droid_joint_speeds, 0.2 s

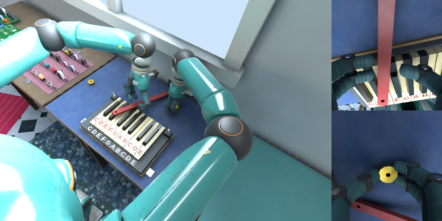R joints 116 42 -87 72 98 -81 -125, 599 -76 18, 0 0 -100, -100 0 0, 17, tips 0 -17 144, 12 17 146, -12 16 146. L joints 109 41 -68 86 -79 99 -35, 483 34 61, -23 0 -97, -26 -96 6, 32, tips 0 25 129, 12 -24 131, -12 -24 131. Torso joints 378. Base. Camera 188 -275 619, 50 29 -82, 59 -81 7

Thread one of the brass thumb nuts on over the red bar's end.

[0.02, 0.04, 0.02, 0.04, 0.01, -0.03, 0.00, 0.98, 0.000, 0.000, 0.000, 0.000, -0.005, 0.000, 0.000, 0.000, 0.000, -0.01, 0.00, -0.01, -0.02, -0.01, -0.01, -0.03, 0.74, 0.000, 0.000, 0.000, 0.000, 0.000, 0.000, 0.000, 0.000, 0.000, 0.000, 0.000, 0.000, 0.00]
